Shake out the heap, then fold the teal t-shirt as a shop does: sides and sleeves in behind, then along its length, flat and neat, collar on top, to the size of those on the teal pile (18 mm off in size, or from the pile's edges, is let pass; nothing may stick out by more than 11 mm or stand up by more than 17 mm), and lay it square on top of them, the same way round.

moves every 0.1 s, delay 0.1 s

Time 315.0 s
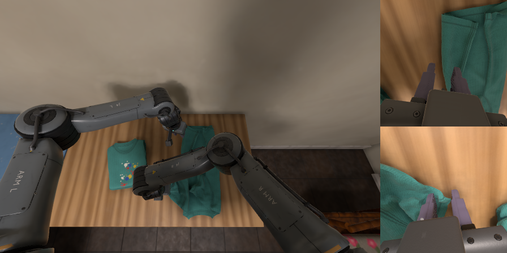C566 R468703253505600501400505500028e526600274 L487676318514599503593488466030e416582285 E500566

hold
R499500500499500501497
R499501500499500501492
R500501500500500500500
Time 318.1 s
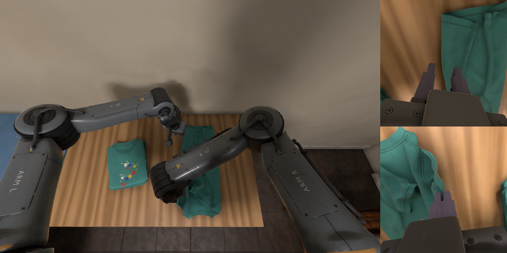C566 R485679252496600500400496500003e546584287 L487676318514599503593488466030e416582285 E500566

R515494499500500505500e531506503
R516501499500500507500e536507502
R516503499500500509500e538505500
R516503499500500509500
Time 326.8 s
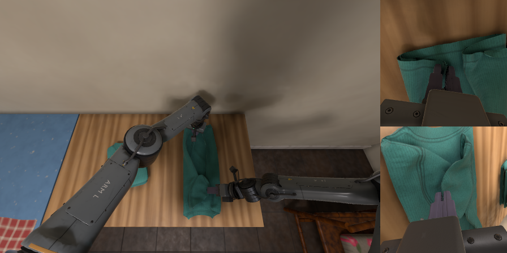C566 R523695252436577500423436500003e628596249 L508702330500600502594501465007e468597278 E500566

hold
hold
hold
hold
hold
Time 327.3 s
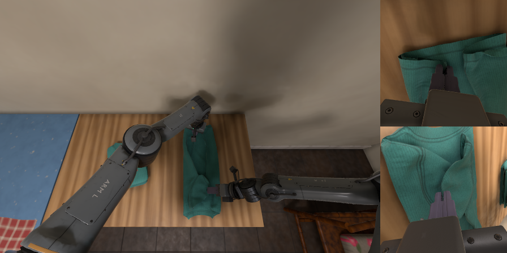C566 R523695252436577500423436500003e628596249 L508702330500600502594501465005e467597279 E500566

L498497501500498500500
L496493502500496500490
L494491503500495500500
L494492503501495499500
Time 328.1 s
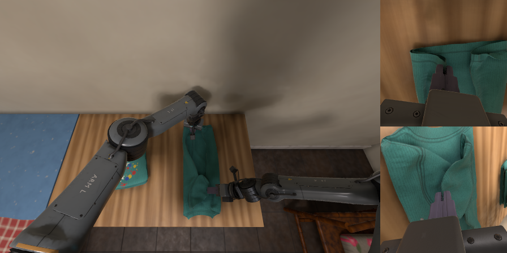C566 R523695252436577500423436500003e628596249 L504696332500600503597501476004e458594283 E500566

hold
L500501500
hold
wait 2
R493493500500500497500 L495497501500498500500e494495503
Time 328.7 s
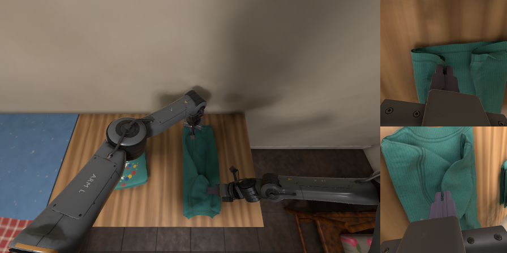C566 R523695252436577500423436500003e628596249 L504696331500600503597501476004e458594283 E500566

R487487500500500495500 L490495503500496500500
R483485501501499494500 L487494505500495500500
R484485500500499493500 L489494503500495499500
R485485500500500493500 L489494503500495500500
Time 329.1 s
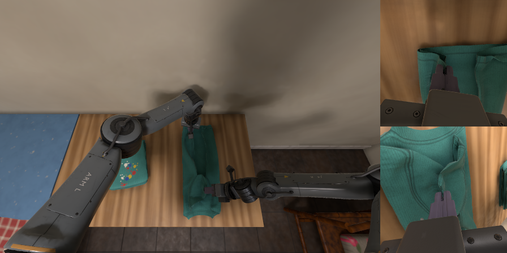C566 R517690252442582500418442499003e623595256 L500694333500600503598501481004e452592284 E500566

R484485500500500493500 L488494504500495500500
R485485499500500493500 L489494503500496500500
R484485501500500493500 L488495503500496500500
R484488500500500493500 L490496503500496499500
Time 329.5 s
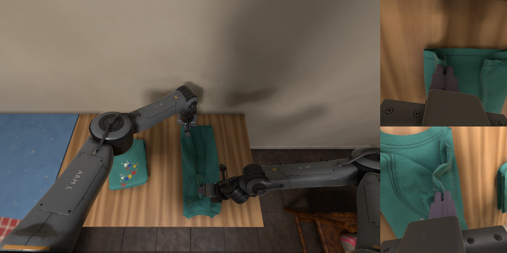C566 R510683252451587500413451499003e613594267 L495691334500600503599501488004e447591286 E500566

R484491500500500492500 L492498503500496498500
R485492500500500492500 L492499502500497498500
R485492501500500492500 L492499502500497499500
R485492501500500491500 L493499502500497499500
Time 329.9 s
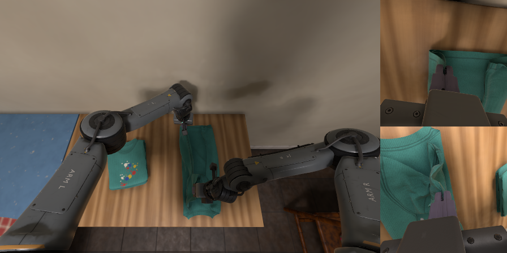C566 R504679252461592500408461499003e596592279 L491690335502600503600498493004e442591286 E500566

R484492501500500491500 L493499502500497498500
R484492500500500492500 L491499502500497498500
R484492500500500492500 L492499501500497499500
R485492499499500491500 L493499502500498499500
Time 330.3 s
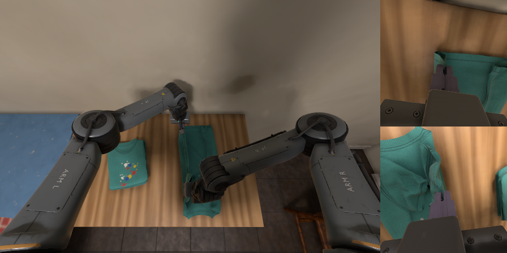C566 R496675252473596500404473499003e576588286 L488690336504600503600496498004e438591286 E500566

R484492500500500491500 L493499502500498498500
R483495500500500493500e460488505 L492501502
R482499500500500494500e461485503 L492503500500499499500
R483501500500500494500e461483501 L494503500
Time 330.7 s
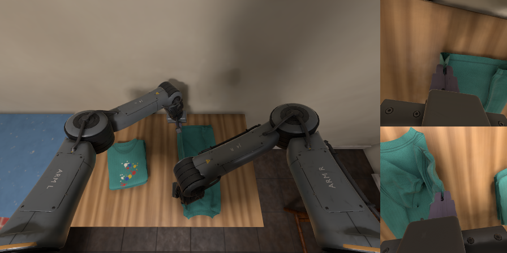C566 R489673252485599500401485499003e557582288 L484690337506600503600494500004e434591286 E500566

R482501500500500494500e465488499 L493503501500500499500
R482501500500500494500e469494497 L493503500500500498500
R482500499500500494500e467491495 L493503500
R482500499500500494500e466484494 L493503501
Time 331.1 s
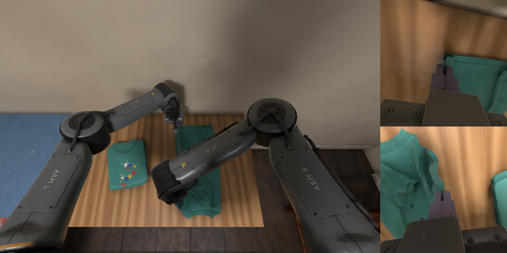C566 R481673252494600500400494499003e542578287 L481691337508600503600492500004e430592285 E500566

R484500500500500495500e469489492 L494503500500500499500
R490500500500500497500
hold
L501500501
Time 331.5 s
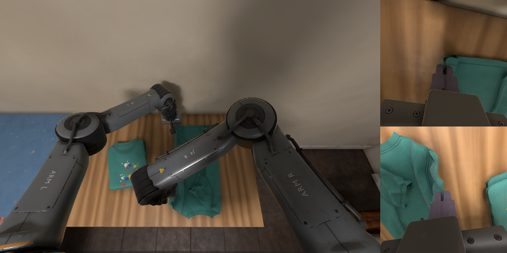C566 R475673252500600500400500499003e534575285 L479692337508600503600492500004e429592285 E500566

R500500500
hold
hold
hold
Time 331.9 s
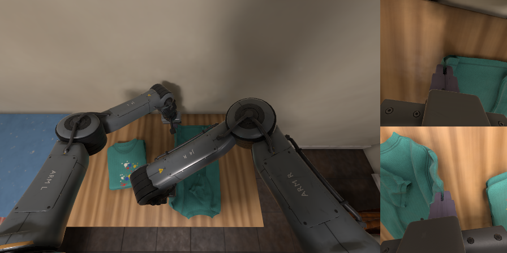C566 R475673252500600500400500499003e534575285 L479692337508600503600492500004e429592285 E500566

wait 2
R494505501 L497501500500499499500
R487511501500500501500 L495502500500499498500
R484512500500500502500 L494503500500500497500
R485512500 L495504500500500497500
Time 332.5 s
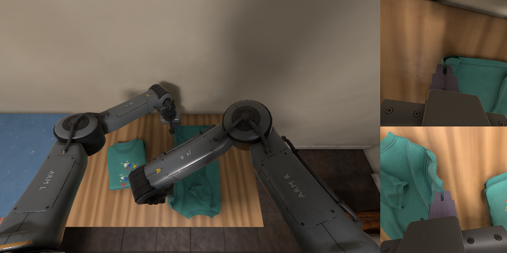C566 R472676252499600500400499499003e531578283 L478693337510599504599490501004e426593284 E500566

R486512500500500502500 L495504500500500498500
R485512500 L494504500500500498500
R487513500500500502500e495515495 L496504500500499497500
R488515500500500502500e500522495 L495505500500499497500e492500498
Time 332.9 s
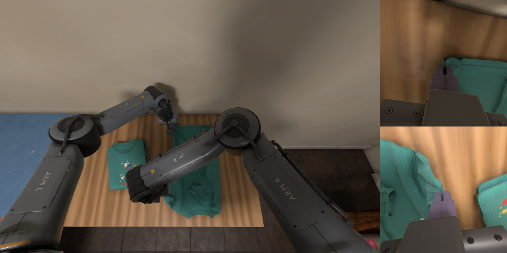C566 R465682252496600500400496499003e527583281 L475695337514599504599486500004e423594283 E500566

R489516500500500502500e500520495 L496505500500500497500
R489515500500500502500e499519494 L496505501500500497500
R489516500500500502500e500521493 L495506500500500497500
R490515500500501502500e500517494 L495505500500500497500
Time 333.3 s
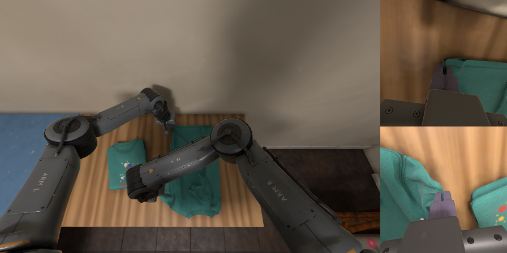C566 R460689252493600499400493499003e527592278 L473697337518598503598482501004e420595283 E500566

R494509500 L497503500
R498502500501500501500 L500501500500500499500
hold
R500500500 L500500500
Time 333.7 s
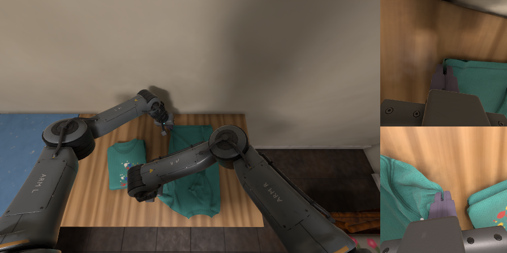C566 R458692252491600500400491500003e527594277 L472698337521598503598479501004e419595282 E500566

hold
R500500500
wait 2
R501498500 L501499500
R508489500499500498500 L505495500501500502500
R515480500499500497500 L509490501501500504500
